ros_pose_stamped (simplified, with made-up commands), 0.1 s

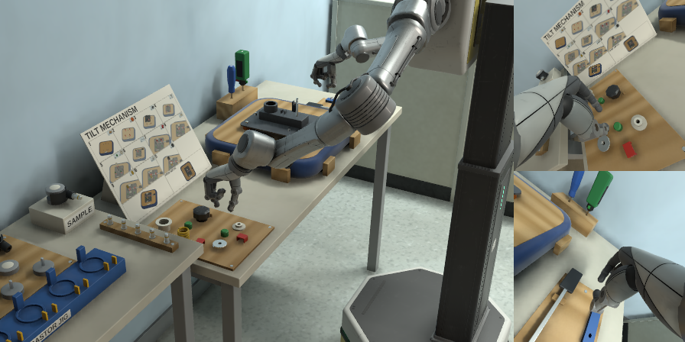R 588 -387 76, 1 1 -100, 100 1 1, 8, tips 17 34 122, 18 68 124, 7 47 80, -11 43 71. L 447 573 100, 0 0 -100, -100 -1 0, 15, tips 15 -29 134, 16 -72 135, 7 -47 80, -11 -43 71. Base. Camera -458 1999 1116, 43 -77 -48, -87 -49 0
right_pose: {position: {x: 0.5879, y: -0.3870, z: 0.0756}, orientation: {x: 0.703, y: 0.711, z: 0.008, w: 0.000}}
right_gripper: {position: 0.0078}
right_thumb: {thumb_x: 0.0169, thumb_y: 0.0336, thumb_z: 0.1224}
right_index: {index_x: 0.0182, index_y: 0.0679, index_z: 0.1241}
right_middle: {middle_x: 0.0072, middle_y: 0.0472, middle_z: 0.0796}
right_ring: {ring_x: -0.0106, ring_y: 0.0434, ring_z: 0.0712}
left_pose: {position: {x: 0.4468, y: 0.5734, z: 0.1000}, orientation: {x: 0.709, y: -0.705, z: -0.001, w: 0.001}}
left_gripper: {position: 0.0146}
left_thumb: {thumb_x: 0.0150, thumb_y: -0.0288, thumb_z: 0.1338}
left_index: {index_x: 0.0163, index_y: -0.0721, index_z: 0.1352}
left_middle: {middle_x: 0.0068, middle_y: -0.0472, middle_z: 0.0804}
left_ring: {ring_x: -0.0106, ring_y: -0.0431, ring_z: 0.0714}
base: {forward: 0.0000, left: 0.0000, turn_left: 0.000}

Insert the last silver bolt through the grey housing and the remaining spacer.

right_pose: {position: {x: 0.5776, y: -0.4229, z: 0.0658}, orientation: {x: 0.704, y: 0.711, z: 0.004, w: 0.002}}
right_gripper: {position: 0.0074}
right_thumb: {thumb_x: 0.0170, thumb_y: 0.0334, thumb_z: 0.1224}
right_index: {index_x: 0.0182, index_y: 0.0682, index_z: 0.1240}
right_middle: {middle_x: 0.0071, middle_y: 0.0473, middle_z: 0.0798}
right_ring: {ring_x: -0.0106, ring_y: 0.0435, ring_z: 0.0705}
left_pose: {position: {x: 0.4467, y: 0.5735, z: 0.1001}, orientation: {x: 0.709, y: -0.705, z: -0.001, w: 0.001}}
left_gripper: {position: 0.0149}
left_thumb: {thumb_x: 0.0145, thumb_y: -0.0289, thumb_z: 0.1337}
left_index: {index_x: 0.0167, index_y: -0.0724, index_z: 0.1353}
left_middle: {middle_x: 0.0060, middle_y: -0.0473, middle_z: 0.0802}
left_ring: {ring_x: -0.0111, ring_y: -0.0431, ring_z: 0.0718}
base: {forward: 0.0000, left: -0.0002, turn_left: 0.000}
